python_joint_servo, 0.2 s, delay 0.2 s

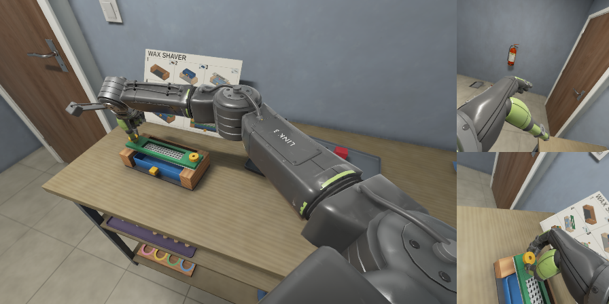R joints 91 10 -93 51 62 -67 59, 697 -82 98, -1 0 -100, 98 -19 -1, 20, tips 14 26 124, 24 62 125, 6 60 125, -10 41 57, -22 41 52. L joints 128 60 -73 121 62 -98 123, 462 259 493, 78 -35 -52, -51 -84 -19, 96, tips 15 12 123, 21 -106 124, 4 -106 125, -13 -107 122, -28 -104 102. Torso joints 363. Base. Head -35 43. Camera 91 -46 516, 60 -41 -69, -57 -82 0
right.servo_j([1.582, 0.174, -1.623, 0.888, 1.074, -1.162, 1.029])
right.gripper.move(0.020)
right.move_thumb(0.014, 0.026, 0.124)
right.move_index(0.024, 0.062, 0.125)
right.move_middle(0.006, 0.060, 0.125)
right.move_ring(-0.010, 0.041, 0.057)
right.move_little(-0.022, 0.041, 0.052)
left.servo_j([2.227, 1.049, -1.282, 2.108, 1.077, -1.710, 2.151])
left.gripper.move(0.096)
left.move_thumb(0.015, 0.012, 0.123)
left.move_index(0.021, -0.106, 0.124)
left.move_middle(0.004, -0.106, 0.125)
left.move_ring(-0.013, -0.107, 0.122)
left.move_little(-0.028, -0.104, 0.102)
torso.move(0.363)
base.move(0.000, 0.000, 0.000)
head.move(-0.606, 0.758)

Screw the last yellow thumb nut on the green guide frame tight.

right.servo_j([1.581, 0.049, -1.638, 0.737, 1.014, -1.319, 1.290])
right.gripper.move(0.005)
right.move_thumb(0.019, 0.057, 0.113)
right.move_index(0.022, 0.047, 0.119)
right.move_middle(0.006, 0.047, 0.118)
right.move_ring(-0.011, 0.042, 0.056)
right.move_little(-0.021, 0.041, 0.052)
left.servo_j([2.223, 1.054, -1.284, 2.117, 1.075, -1.707, 2.157])
torso.move(0.365)
